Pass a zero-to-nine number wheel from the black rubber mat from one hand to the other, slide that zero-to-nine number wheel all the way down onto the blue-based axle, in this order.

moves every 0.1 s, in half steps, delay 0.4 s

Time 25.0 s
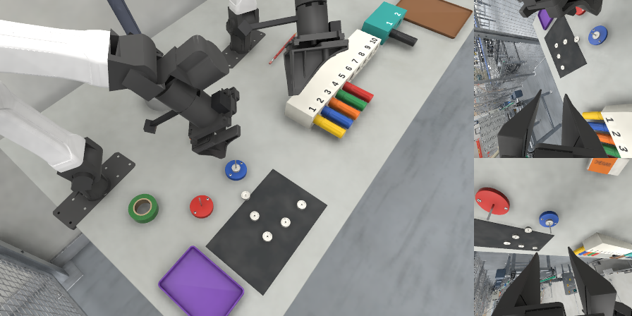C557 R491634341553585505503492600053 L527608356508567426501574567041

hold
hold
hold
hold
hold
hold
hold
L500488500
done
